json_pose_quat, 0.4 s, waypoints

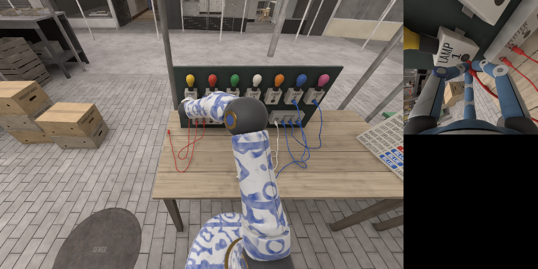R 750 213 268, 87 0 -49, -49 1 -87, 10, tips 0 -11 146, 13 4 145, -14 3 146. Base. Head 0 46. Camera 21 151 774, 70 0 -72, 0 -100 0
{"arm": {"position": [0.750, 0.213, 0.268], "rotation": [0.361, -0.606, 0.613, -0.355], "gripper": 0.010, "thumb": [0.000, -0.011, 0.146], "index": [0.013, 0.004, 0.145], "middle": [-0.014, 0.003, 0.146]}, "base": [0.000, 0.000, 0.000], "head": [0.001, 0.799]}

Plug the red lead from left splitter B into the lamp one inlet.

{"arm": {"position": [0.760, 0.212, 0.267], "rotation": [0.370, -0.601, 0.607, -0.365], "gripper": 0.000, "thumb": [0.000, -0.007, 0.144], "index": [0.002, 0.000, 0.139], "middle": [-0.002, -0.001, 0.140]}}
